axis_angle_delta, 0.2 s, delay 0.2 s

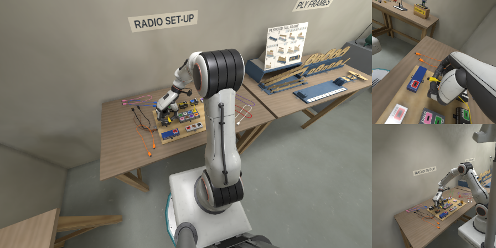R 503 122 79, -26 -3 -96, -11 99 0, 0, tips 25 51 154, 26 81 156, 9 64 88, -14 61 78, -31 60 71. Base. Camera 12 139 714, 57 -15 -81, -25 -97 0

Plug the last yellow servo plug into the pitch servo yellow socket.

position: -0.3 -4.1 -3.3; rotation: -0.21 0.98 0.00 1.6; thumb: 0.2 1.9 -1.0; index: 0.3 -1.9 -1.1; middle: 0.0 0.0 0.1; ring: 0.0 0.0 0.1; little: 0.1 -0.1 0.1
base: 0.0 0.0 0.0
